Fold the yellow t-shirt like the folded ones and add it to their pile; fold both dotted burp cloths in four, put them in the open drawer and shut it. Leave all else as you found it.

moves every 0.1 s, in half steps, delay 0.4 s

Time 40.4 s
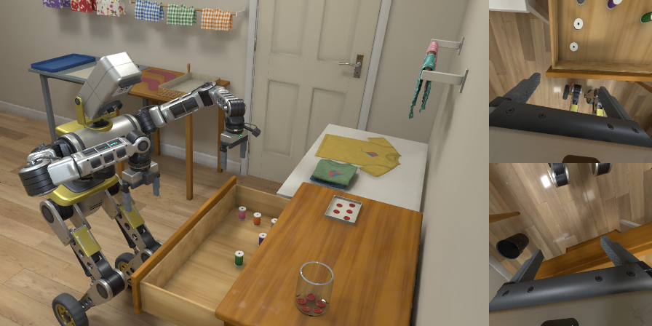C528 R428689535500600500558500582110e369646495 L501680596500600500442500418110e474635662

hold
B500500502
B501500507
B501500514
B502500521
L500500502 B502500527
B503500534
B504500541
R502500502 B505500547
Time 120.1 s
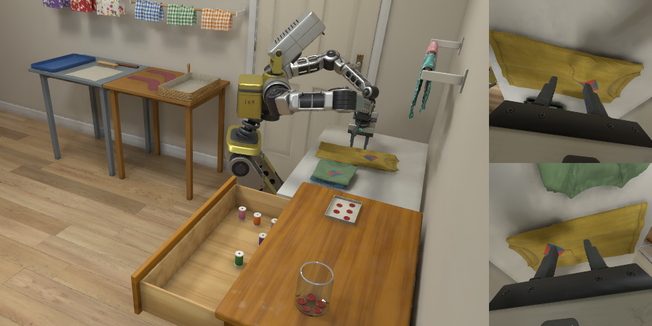C528 R644697681509597522407500536050e600620614 L655697709491597477593500464050e620620778

R509500539500490500500 L499500541500490502500e491492535 B500500475
R511500539500490500500 L499500543500490500500 B501500475
R511500539500490500500 L499500543500490500500 B501500475
R511500539500490500500 L499500543500492500500 B501500475
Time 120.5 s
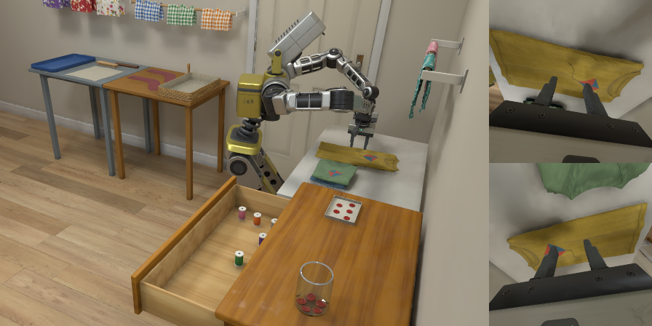C528 R644697681509597522407500536050e598620615 L655697709491597477593500464050e624618778

R509500539500490500500 L499498543500490500500 B501500474
R509500539500490500500 L499500543500490500500 B501500474
R509500539500490500500 L499502543500490500500 B501500475
R509500541500490500500 L499500543500490500500 B501500476
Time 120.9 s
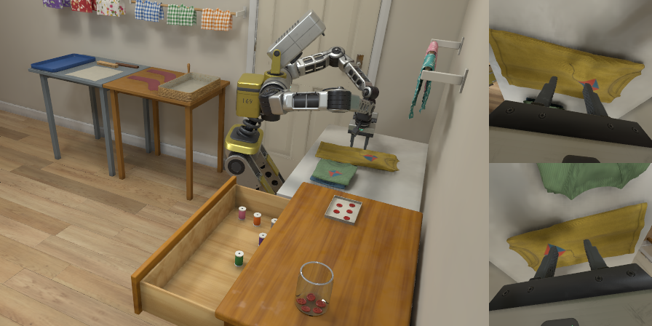C528 R645697681509597522407500536050e596621616 L655697709491597477593500464050e627616780

R509500541500490498500 L499498543500490500500 B501500476
R509500539500490498500 L499500543500490502500 B501500476
R508498537502490500500 L499500543500490500500 B500500476
R510500537502490500500 L499500541500490500500e487490532 B500500476
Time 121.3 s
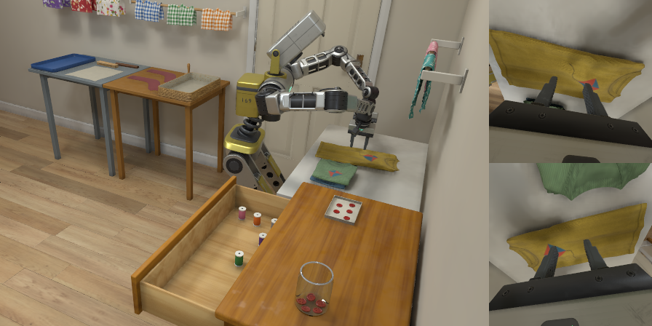C528 R644697681508597522407500536050e593622618 L655697709492597477593500464050e630615781

R508500537500490500500 L498500539500490500500 B501500477
R508500537500490500500 L500500539502490500500 B501500478
R510500537500490500500 L501502541502492500500 B501500479
R508500535500492500500 L498500539500492500500 B501500480
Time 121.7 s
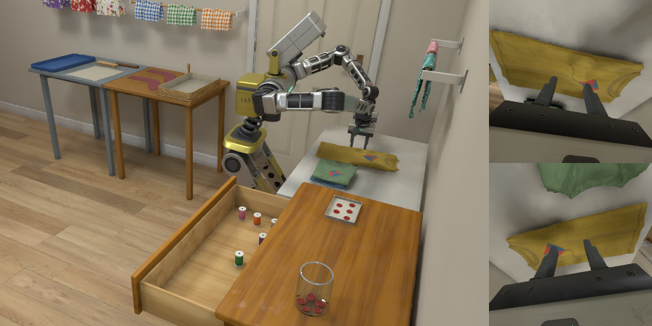C528 R644697681509597523407500536050e591623620 L655697709491597477593500464050e633614782

R507500533500492500500 L500500537500490502500 B501500481
R507500533500492500500 L499500533500492502500 B500500482
R507500531500492500500 L499500533500492500500 B500500483
R507500529500492500500 L499500533500492500500 B500500484
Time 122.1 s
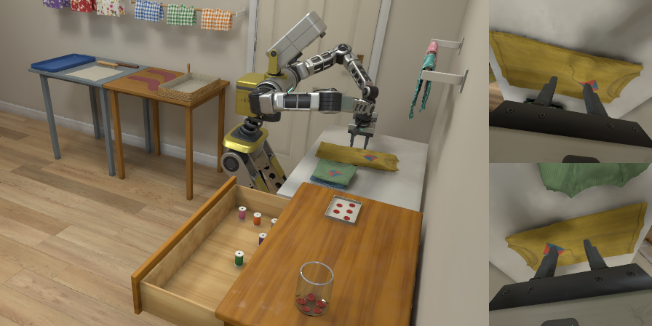C528 R645697682509597523406500535050e589624622 L655697710492597477593500465050e635613783

R506500527500494500500 L500500529500494500500 B501500486
R508500525500494500500 L500500527500494500500 B501500487
R505500523500494500500 L500500527500494500500 B501500488
R505500521500494500500 L499500523500494500500 B500500489
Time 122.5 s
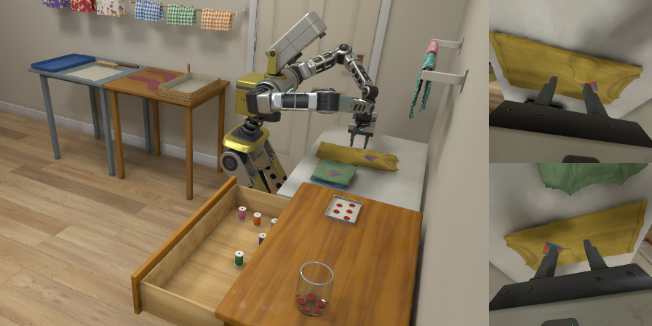C528 R645697683508597523406500534050e588626625 L655697711492597477594500466050e636614785

R504500518500496500500 L498500521 B500500490
R503500516500496500500 L500500518500496500500 B500500492
R503500516500496500500 L500500516500496500500 B500500493
R503500514500496500500 L499500515500496500500 B500500495
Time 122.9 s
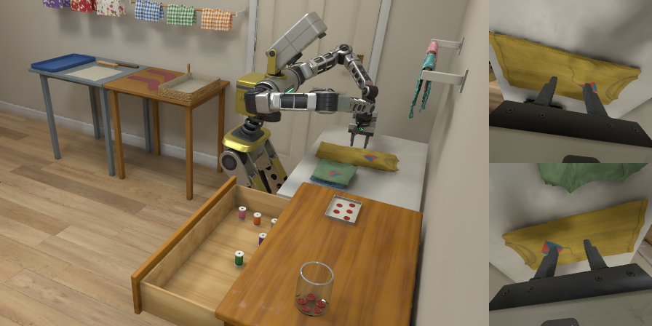C528 R645697684508597523406500534050e587627627 L655697712492597477594500466050e637615787

R503500512 L499500513e493494508 B500500496
R504500507500498498500 L500500510502498500500e495494505
R501500506 L501500506502498500500e497498505
R501500506500498500500 L499500506500498500500e497500505
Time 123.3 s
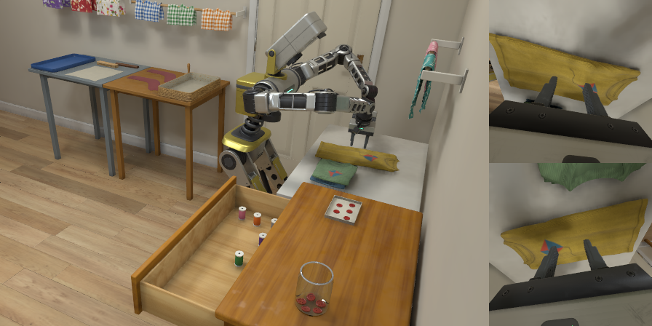C528 R645697685508597523406500533050e586627628 L655697713492597477594500467050e637615788

Le498500502
R500500502
hold
hold
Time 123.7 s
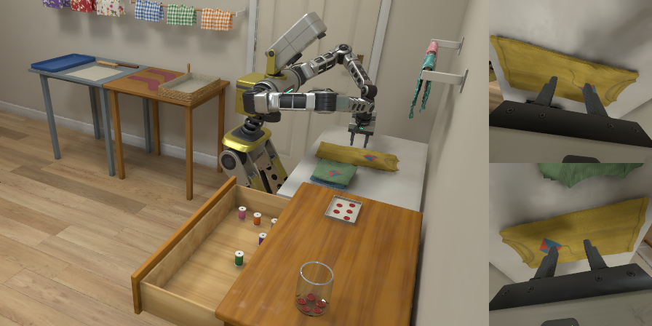C528 R646697686508597523405500532050e587627629 L655697715492597477595500468050e636615789

R500510498 L500510498
R499524496 L499524496e508516498
R499538494 L501536496e513526493
R499544494500502500500 L501544494500502500500e514534497
R497546495 L501548494e515538493
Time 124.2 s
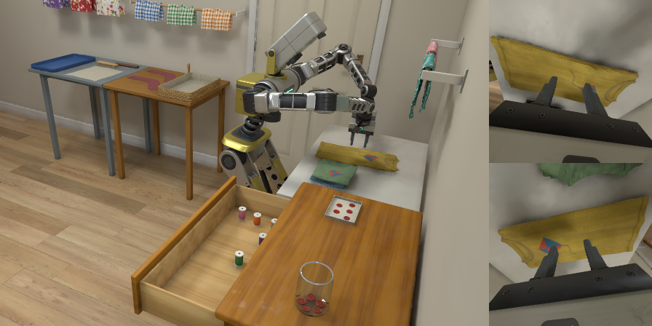C528 R646697686508597523405500532050e587628629 L655697714492597477595500468050e636615789

R497546495 L501548494e514538491
R499542494 L501542494e511534495
R499536494500500500503 L499534496500500500503e508532498
R499528496 L500526498e504526501
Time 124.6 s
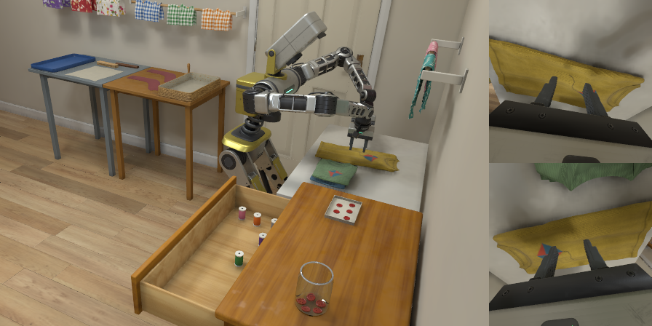C528 R645705685508597523405500533050e587632629 L655705713492597477594500467050e639622787

R500518498 L500518498e502520502
R500508500 L500510498
R500504500
hold
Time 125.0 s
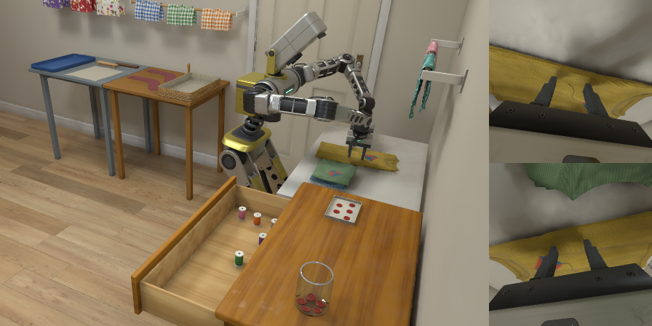C528 R645714684508597523405500533053e588637629 L655714712492597477594500467053e641628787

hold
hold
hold
L500502500
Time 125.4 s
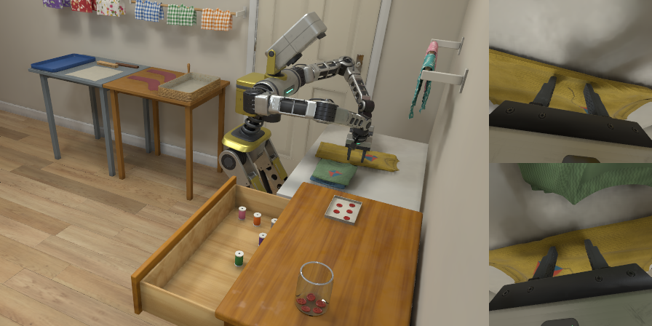C528 R645716684508597523405500533053e588637629 L655716712492597477595500467053e641630787

R500504500 L500504500
L500506500
R498504500 L500508500500502500497
R500504500 L500508500500500500496
L500508500500500500500
R500504500 L500508500500500500503
R500504500500502500497 L500506500
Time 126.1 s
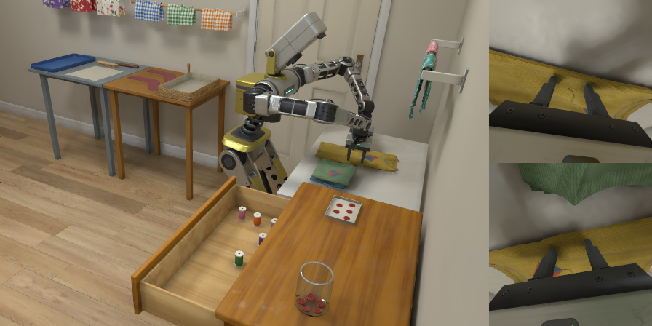C528 R645716684508597523405500533053e588638629 L655716712492597477594500467053e642630786

R500504500 L500504500
R500504500500500500500
R500504500 L500504500
R500504500
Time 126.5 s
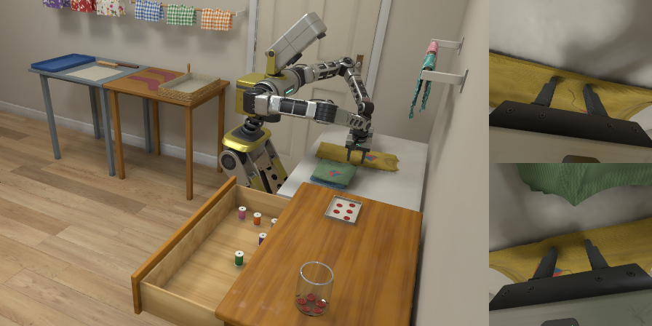C528 R645717684508597523406500533053e588638629 L655718712492597477594500467052e642631786

R500504500
hold
R500502500500500500503
hold
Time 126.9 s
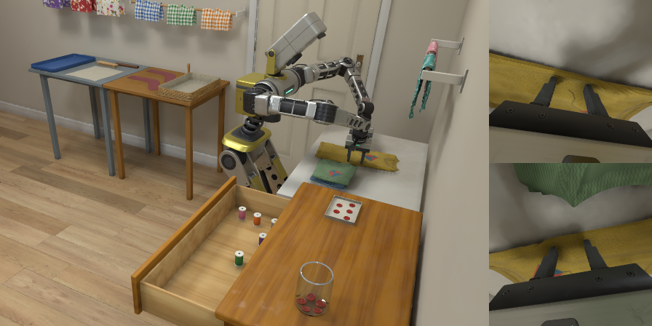C528 R645718684508597523406500533050e588639629 L655718712492597477594500467052e642631786

hold
R500502498500500500497
hold
hold
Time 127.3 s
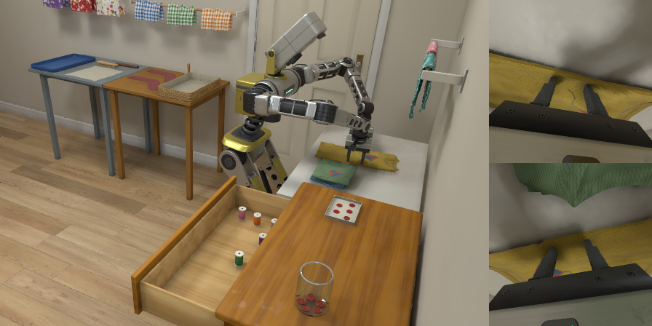C528 R645718684508597523406500533053e588639629 L655718712492597477594500467052e642631786

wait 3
R500504500 L500506500
R500506500500500502503
L500504500
R500506500
hold
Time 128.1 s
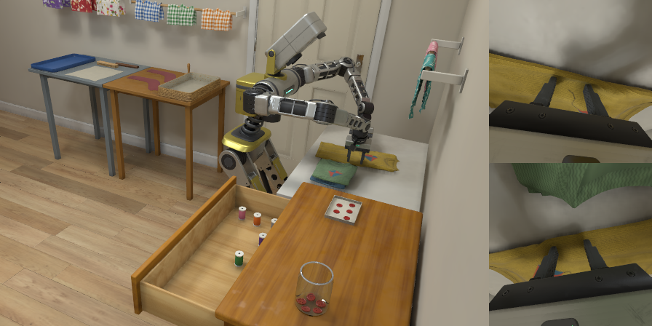C528 R645718684509597523406501533050e588639629 L655718712492597477594500467052e642631786

hold
R500508500
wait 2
R500506500500500500500 L500506500
hold
R500508500500500500490 L500506500500500500490
hold
L500504502
R500506500
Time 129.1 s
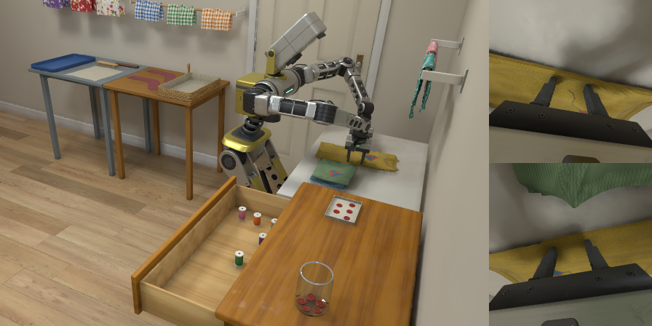C528 R645718684508597523406500533052e588639629 L655718712492597477594500467052e642631786

R500506500500500502491 L500506500500500502492
hold
hold
L500506502500500500500
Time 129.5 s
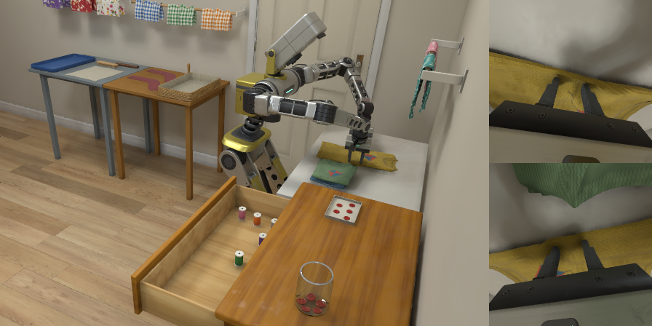C528 R645718684509597523406500533043e588639629 L655718712492597477594500467042e642631786

R498508500500500500492 L500506502500500500490
L500506500500500500490
R498506500 L498506500
hold
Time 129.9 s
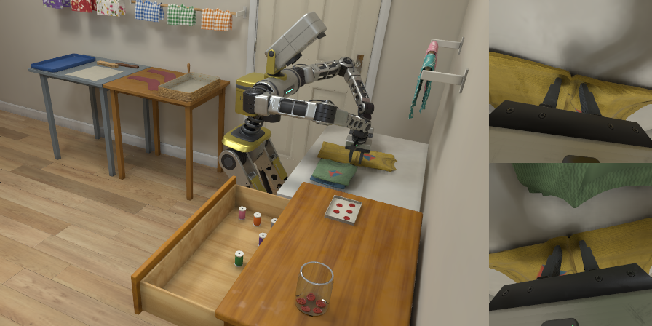C528 R645718684508597523406500533034e588639629 L655718712492597477594500467034e642631786

R500506500500500500490 L498508500500500502492
R500506500500500500490
L500506502
hold
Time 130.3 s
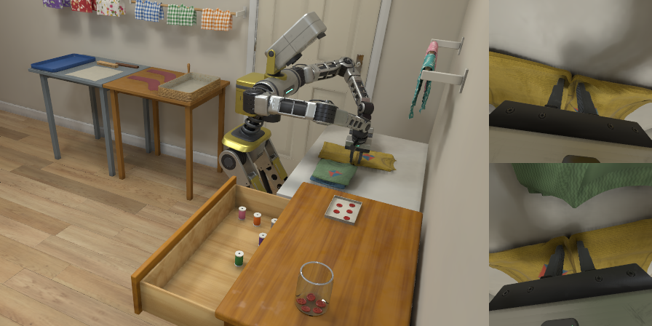C528 R645718684509597523406500533016e588639629 L655718712492597477594499467025e642631786

R498506500498500502493 L500506502500498500492
hold
L498508502
hold
R500506502500498500495
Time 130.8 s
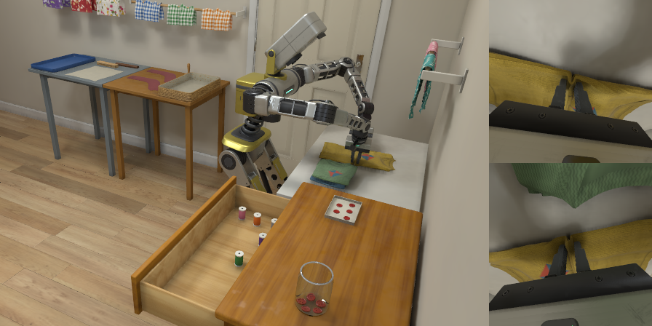C528 R645718684509597523406501533010e588639629 L655718712492597477594500467009e642631786

R500506502500498500495
hold
hold
hold
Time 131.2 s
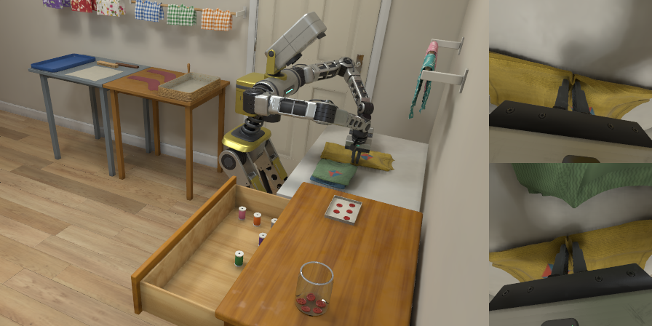C528 R645718684508597522406500533007e588639629 L655718712493597476594499467009e642631786

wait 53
L498508502502500502496
hold
hold
hold
L500508502500500502497
hold
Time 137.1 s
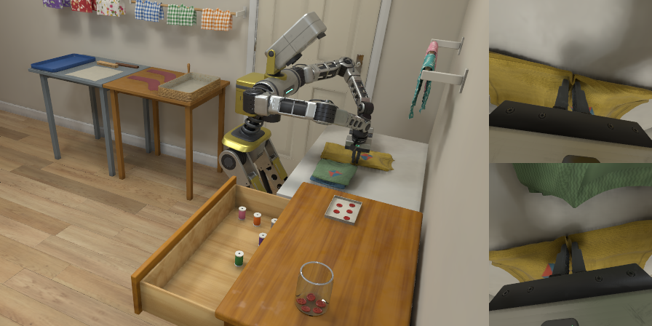C528 R645718684508597522406500533007e588639629 L655718712493597477594499467007e642631786

hold
hold
hold
hold
hold
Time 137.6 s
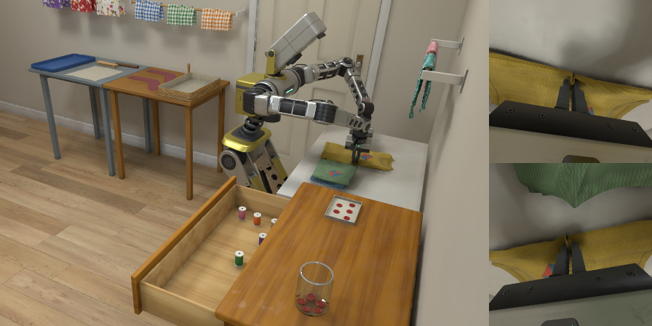C528 R645718684508597522406500533007e588639629 L655718712492597477594500467006e642631786

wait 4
R500492500 L498494502
R500478500 L498480502e495506513
R500462502 L500462500e492500518
R500450502 L500450502
R500446500 L500444500
R500444500502502502500 L500444500
R500444500 L498446500
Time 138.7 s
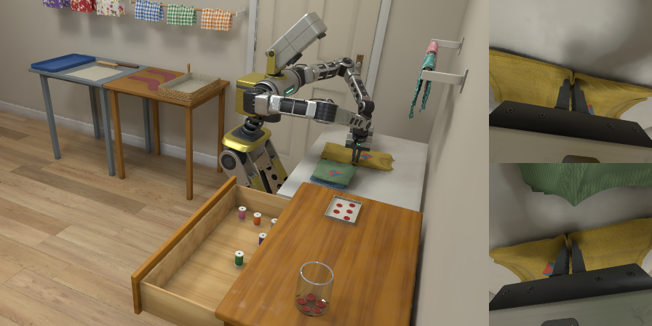C528 R645714684508597522406500533007e588636629 L655714712492597477594500467006e641631788

R500446500 L500446500
R500446500500498500500 L500444500
R500444500 L500444500500498500500
R500440500500496500500 L498442500500496500500
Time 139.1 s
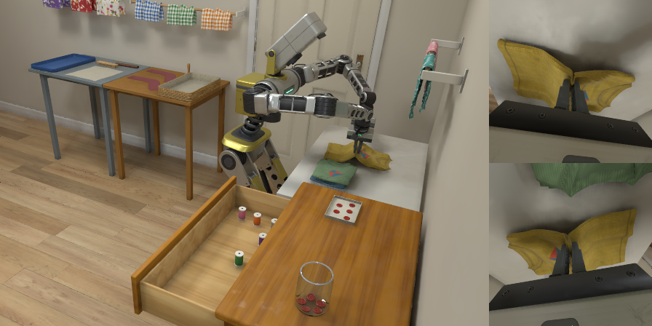C528 R645702684508597523406499534007e586630627 L655702712492597477594500467006e639628791

R500438498 L498440500
R500440498500496500500 L496438499500496500500e493478504
R500442498 L496440499e492474502
R500446498500496500500 L496446499500496500500
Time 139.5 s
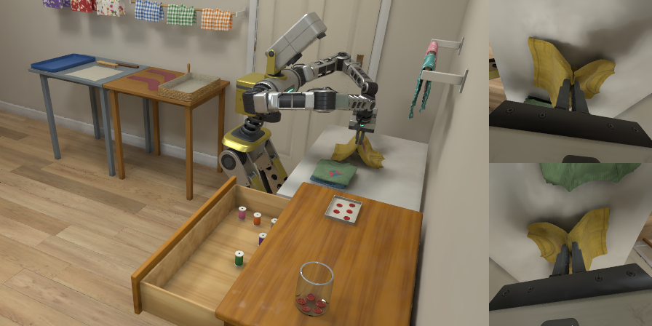C528 R645690684508597523405500532007e585624627 L655690712492597477595500468006e637625793

R502452498500494502500 L496452499500494502500
R501460496500490502500 L493460497500488502500
R499468496500484500500 L491468498500482500500
R499472494500476500500 L485472495500478500500
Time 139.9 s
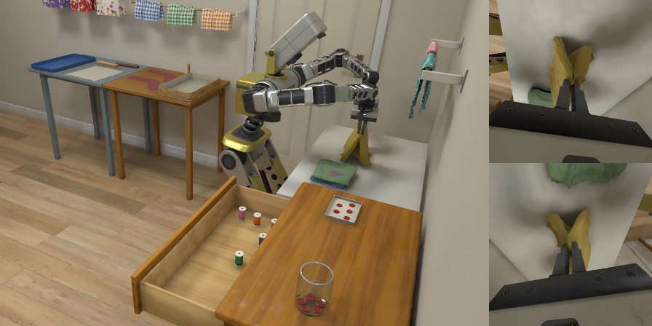C528 R645677683507597523405500530007e583618627 L654677712493597477596500470006e635620794

R500474492500472500500 L480474492500474500500
R499476488500472500500 L475476489500472500500
R499478486500472500500 L471478488500472500500
R499478486500472500500 L468478487500472500500
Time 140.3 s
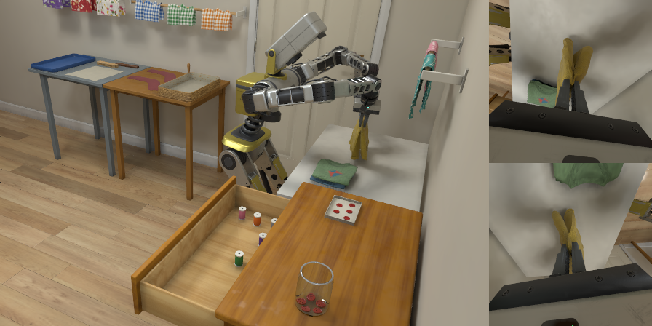C528 R645670682504597524402499519007e583616628 L652670712495597476598500482006e634618794

R499480486500472500500 L466480485500472502500
R498482484500472500500 L463482482500470502500
R498484482500472500500 L461484480500470500500e494466483
R498488484500472500500 L463486480500472500500
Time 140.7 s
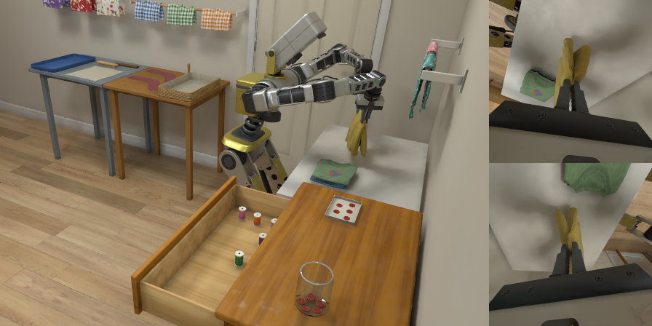C528 R645665679499597525400499498007e583616629 L646665709501597476600500502006e633615794

R497490484500470500500 L463490482500472500500
R497494486500470500500 L465494481500472500500
R495496487500472500500 L469496478500472500500
R493500489500472500500 L470498478498472502500
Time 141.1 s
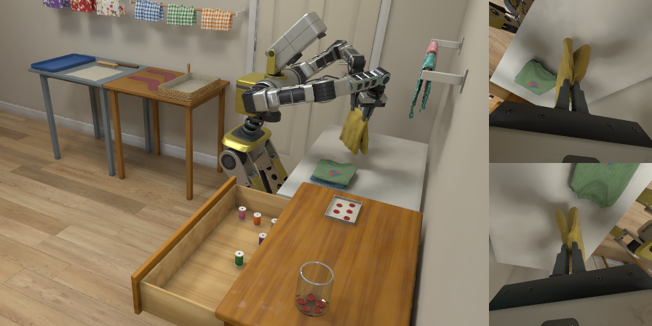C528 R644661676494597524402500478007e584616630 L638661705505597477597500522006e633608790

R495500489500472500500 L472500477498470502500
R494500491500472500500 L472500477500470500500
R494500491500472500500 L472500475500472500500
R493500489500472500500 L472500475500472500500
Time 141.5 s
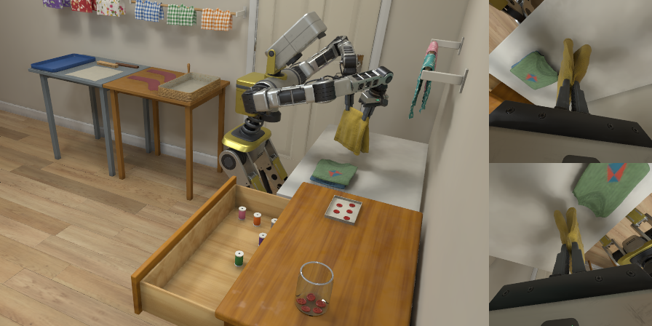C528 R643660673489597522409500458007e584617630 L631660701510597478591500541006e632603785

R494500491500472500500 L472500475500472500500
R492500492500472500500 L472500474500472500500e486462454
R492500492500472500500 L471500472500470500500
R494500491500472500500 L473498471500470500500
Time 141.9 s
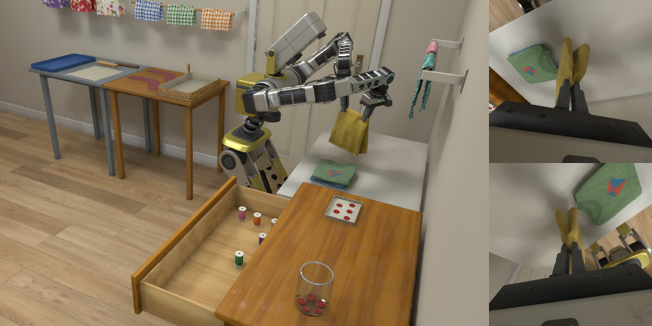C528 R642660671485597520419500441007e585617631 L625661696514597481581500559006e632597776

R494500491500472500500 L473500469498472500500
R492500492500472500500 L473500469498472500500
R492500493500472498500 L473500469500472500500
R492500493500474500500 L475498471500474500500
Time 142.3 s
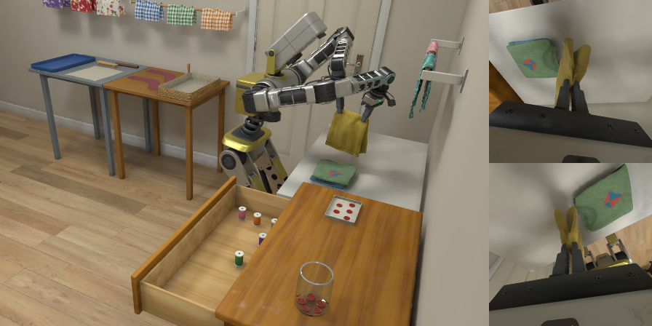C528 R641660669481597517433500426007e585618632 L619661690518597484567500575006e628589766

R492500493500478500500 L480500476500480500500
R495500497500484500500 L485500481498484500500
R497500497500490500500 L489500486500488502500
R498500498500494500500
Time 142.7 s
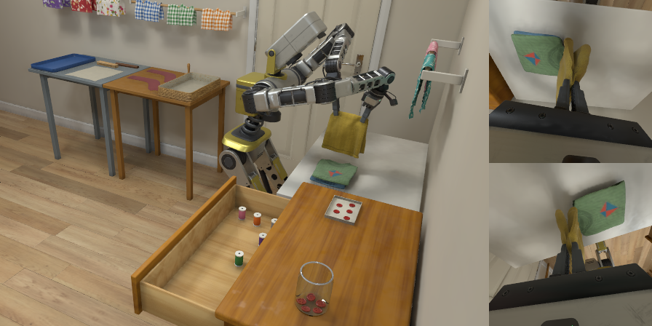C528 R639660668479597512449500414007e586618632 L613660684521597488551500586006e624584755

L498500498500498500500
hold
hold
hold
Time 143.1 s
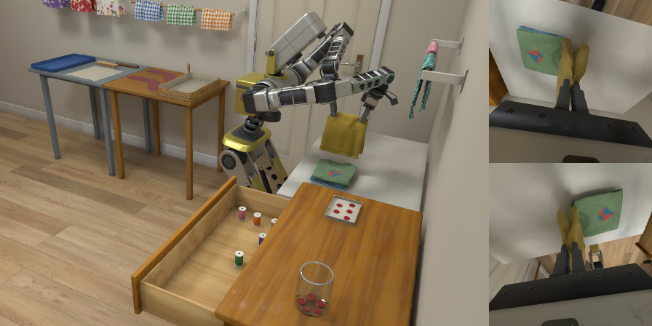C528 R638660667478597511456500410007e585618632 L611660680521597490543500590006e622583750

hold
hold
hold
hold
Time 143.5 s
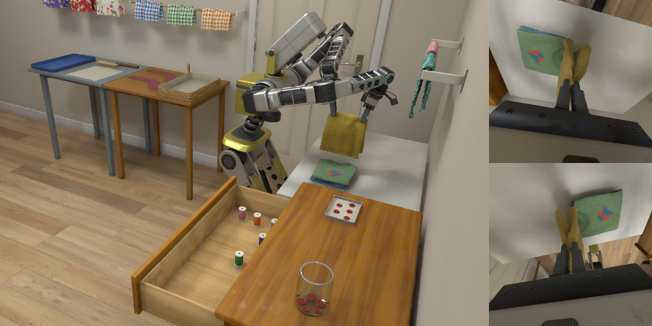C528 R638660667478597511456500410007e585618632 L611660680521597489543500590006e622583750

hold
hold
hold
hold
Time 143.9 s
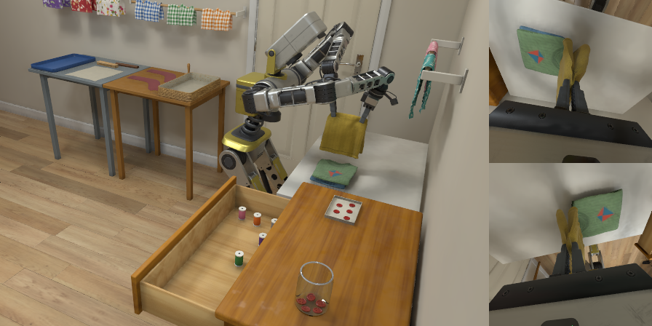C528 R638660667478597511456500410007e585618632 L611660680521597489543500590006e622583750

hold
hold
hold
hold
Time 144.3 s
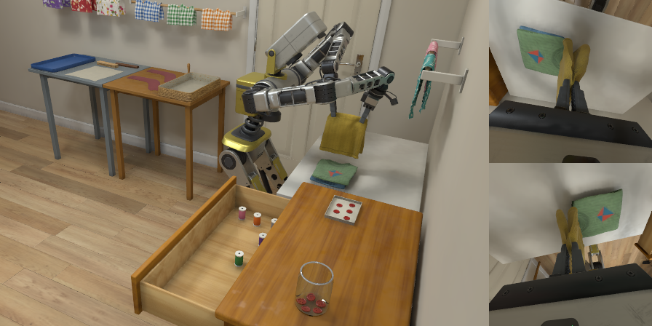C528 R638660667478597511456500410007e585618632 L611660680521597489543500590006e622583750

hold
R502508500 L502508500
R502518500 L504518499
R502530500 L504530499
R502534500 L503534497
R501532496500498498500 L501530494500498498500
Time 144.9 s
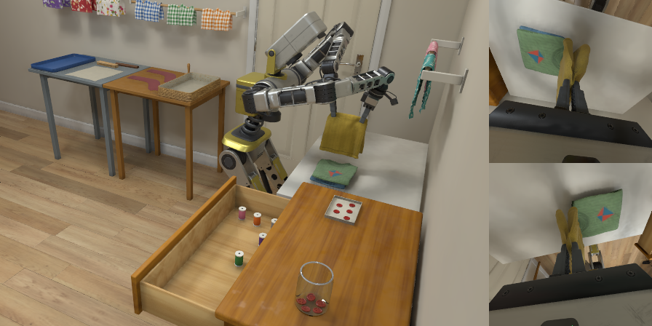C528 R638661667478597511456500410007e585618632 L611662680521597489543500590006e622583750

R498528492 L498526490e493500477
R493524485 L492524483e492500471
R489522478 L489522478e494502464
R485520470 L485520470e495504458
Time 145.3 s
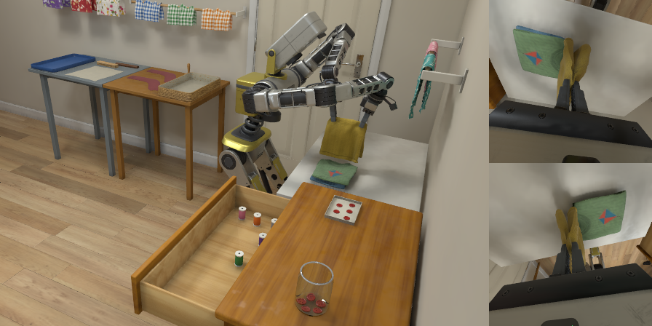C528 R639667667478597510457500410007e586621630 L612667680522597490543500590006e623584747

R484520467 L484520467e492506457
R484520463 L482520465e490508455
R484520465 L484520465e490510457
R485520469 L484520467e489510459
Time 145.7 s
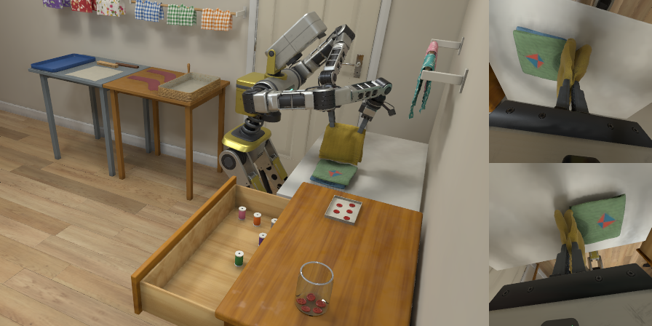C528 R637672662479597510457500410007e584623625 L609672675522597490543500590006e622585739

R485520470 L485522470e490510463
R486522472 L488522474e492510465
R486524474 L488522474e492512465
R488524474 L488522474e490514465
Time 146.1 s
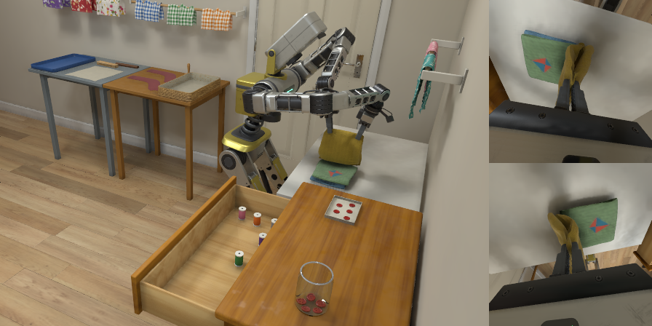C528 R633677655479597510457500410007e580625618 L606677668522597490543500590006e620587730

R488522472 L488524474e491514467
R488522474 L488524474e491514467
R489524476 L486524474e489516468
R489526476 L486524474e489516470
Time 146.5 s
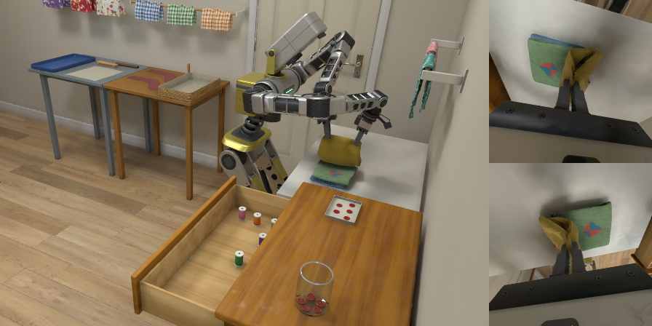C528 R630682649479597510457500410007e577628613 L603681662522597490543500590006e618589722

R486526474 L489524476e489516470
R488524474 L489524476e489518470
R489524476 L489526476e490520472
R489524476 L489526476
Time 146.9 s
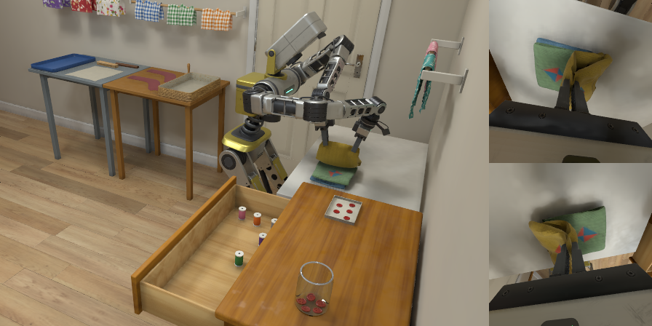C528 R627687643479597510457500410007e574630609 L600687656522597490543500590006e616593715

R488524474 L488524474e498528474
R488526474 L488524474e509538475
R489526476 L489524476e513544477
R489526476 L489526476e511544477
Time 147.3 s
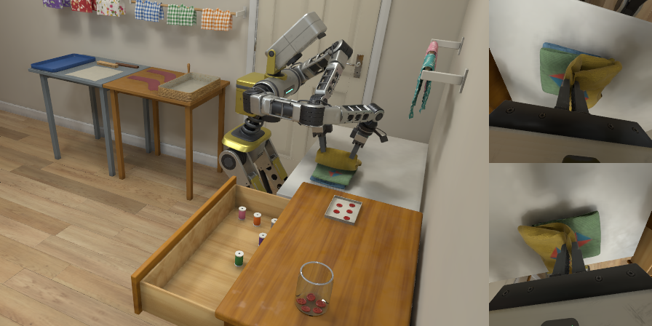C528 R625692639479597510457500410007e571632605 L598692652522597490543500590006e614597709

R489524476 L489526476e509546477
R489526476 L489526476e507548478
R489526476 L489526476e506548480
R489524480 L489522480e502540483
